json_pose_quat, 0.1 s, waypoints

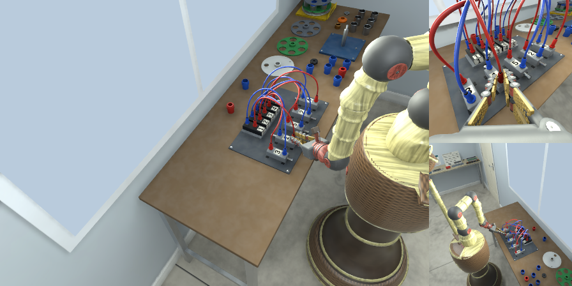R 419 -69 928, 55 -65 -51, -77 -64 -2, 15. Base. Camera 378 822 2012, 27 -57 -78, -95 -30 -11
{"arm": {"position": [0.419, -0.069, 0.928], "rotation": [0.203, 0.786, -0.374, 0.449], "gripper": 0.015}, "base": [0.000, 0.000, 0.000]}

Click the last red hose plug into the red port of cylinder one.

{"arm": {"position": [0.419, -0.069, 0.927], "rotation": [0.200, 0.788, -0.374, 0.447], "gripper": 0.023}, "base": [0.000, 0.001, 0.000]}
